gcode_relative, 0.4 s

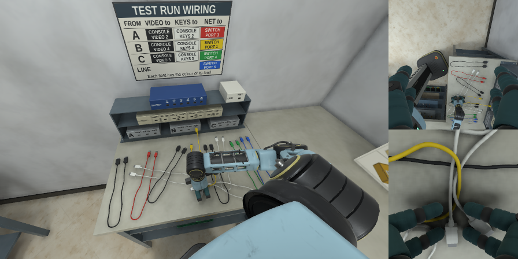R 314 -239 -5, -4 -10 -99, -93 37 0, 23, tips 19 -19 109, 19 20 110, -19 20 109, -19 -19 109. L 500 277 574, 0 0 -100, 91 -43 0, 112, tips 19 66 131, 19 -66 131, -19 -66 131, -19 66 131. Base. Head -38 45. Camera 117 -51 648, 56 -44 -71, -62 -79 0

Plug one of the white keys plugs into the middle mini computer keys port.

T1 G91 G1 X-0.2 Y-0.8 Z-2.2 A0.0 B0.0 C0.6 S23.2
T1 M100 (middle) 0.0 0.5 1.1
T1 M100 (ring) 0.0 -1.1 -0.1
T2 G91 G1 X-0.1 Y0.4 Z-0.1
